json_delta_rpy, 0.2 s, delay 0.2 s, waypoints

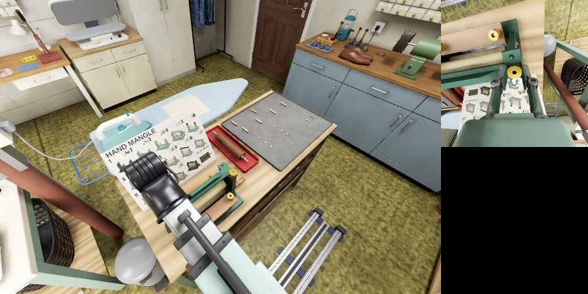R 16 494 212, 0 -1 -100, -99 15 0, 27. Base. Head 50 50. Camera 4 229 778, 41 49 -77, 77 -64 0

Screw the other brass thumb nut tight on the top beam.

{"arm": {"position": {"x": 0.4, "y": 3.5, "z": 23.6}, "rotation": {"roll": 0.5, "pitch": -0.2, "yaw": -0.2}, "grip": 0.18}, "base": {"forward": -0.3, "left": 0.0, "turn_left": 0.0}, "head": {"pan": -0.3, "tilt": -0.1}}
